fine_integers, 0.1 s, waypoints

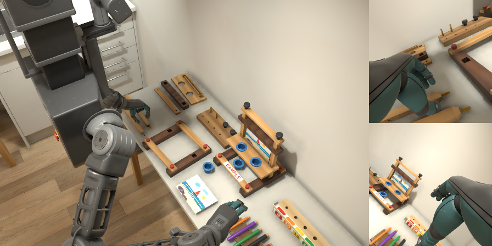R 236 -562 372, 39 14 -91, 86 30 41, 96, tips 15 -12 123, 21 106 124, 4 106 125, -13 107 122. L 320 235 69, 14 -19 -97, -99 -6 -13, 36, tips 15 -21 124, 23 -72 125, 6 -73 125, -10 -40 66. Base. Camera -114 -946 1366, 34 59 -73, 85 -53 -3
23604,-56150,37194,16473,23303,5032,9600,1501,-1207,12306,2110,10566,12423,397,10634,12532,-1253,10671,12162,32039,23542,6864,22251,-21235,3614,3602,1488,-2132,12437,2346,-7215,12539,599,-7252,12513,-991,-4039,6641,0,0,0

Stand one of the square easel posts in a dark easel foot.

23604,-56164,37181,16389,23385,5033,9600,1492,-1200,12307,2112,10562,12425,393,10631,12533,-1256,10666,12164,32760,26783,6737,22387,-21128,3865,3509,1483,-2211,12436,2346,-7193,12540,599,-7181,12511,-990,-4039,6653,1,-2,1
